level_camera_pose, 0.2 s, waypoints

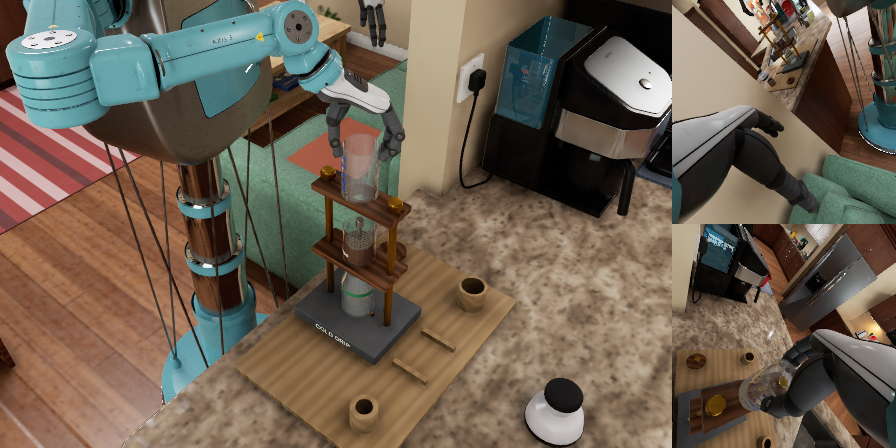R 35 544 790, 0 100 -2, 100 0 2, 52, tips 16 11 124, 20 78 125, 4 79 126. L 81 695 1531, 0 100 0, -26 0 97, 96, tips 15 12 123, 21 -106 124, 4 -106 125. Base. Camera 938, -1 66 75, 100 1 0
R509636447500600498600500502052t500500500i500500500m500500500 L520674633500600500474500597096t500500500i500500500m500500500 B500500500

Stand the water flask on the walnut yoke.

R509636447499600498600501502067t500491500i500510500m500511500 L520674633500600500474500596096
